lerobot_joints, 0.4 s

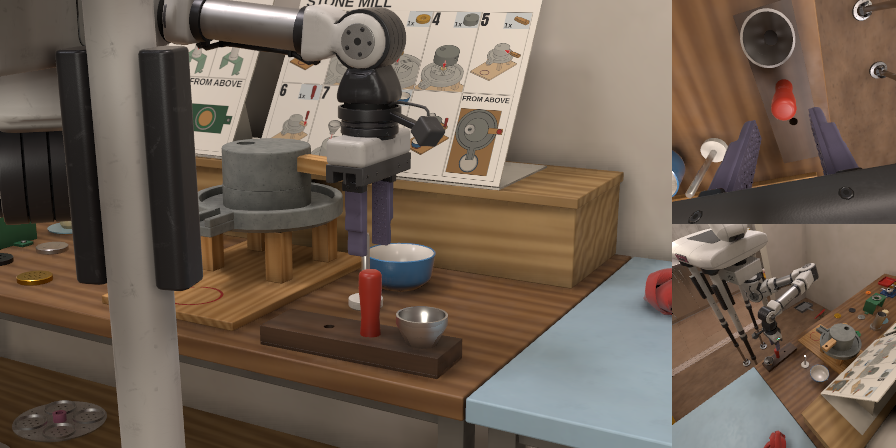R joints -33 108 83 128 72 84 8, 548 -203 137, 0 0 -100, -97 23 0, 44. Torso joints 573. Camera -526 -517 435, 92 30 -24, 31 -95 -1
{"j1.pos": -33.2, "j2.pos": 107.7, "j3.pos": 83.5, "j4.pos": 128.0, "j5.pos": 72.2, "j6.pos": 84.3, "j7.pos": 8.2, "grip.pos": 40, "t1.pos": 573.1}

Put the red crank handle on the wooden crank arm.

{"j1.pos": -33.2, "j2.pos": 107.4, "j3.pos": 84.1, "j4.pos": 128.3, "j5.pos": 72.8, "j6.pos": 83.9, "j7.pos": 8.1, "grip.pos": 40, "t1.pos": 573.1}
